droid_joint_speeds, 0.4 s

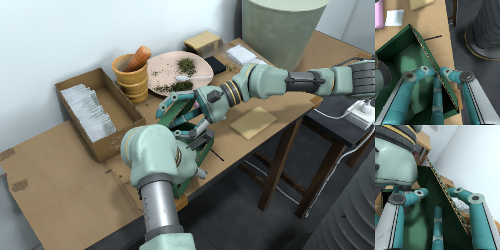R joints 52 -5 -62 70 71 -32 72, 567 288 140, 33 91 -27, 94 -31 10, 43, tips 0 -30 147, 26 14 146, -24 16 146. L joints 36 53 -35 97 112 -93 72, 491 282 41, 14 -50 -86, -95 -30 2, 10, tips 0 13 147, 11 -6 146, -12 -6 146. Torso joints 327. Base. Camera 179 539 619, 54 -43 -72, -64 -77 -2

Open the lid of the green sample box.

[0.00, 0.00, 0.00, 0.00, 0.00, 0.00, 0.00, 0.69, 0.000, 0.000, 0.000, 0.002, 0.003, 0.000, -0.003, -0.001, 0.001, 0.00, 0.00, 0.00, 0.00, 0.00, 0.00, 0.00, 0.93, 0.000, 0.000, 0.000, 0.000, 0.000, 0.000, 0.000, 0.000, 0.000, 0.000, 0.000, 0.000, 0.000]
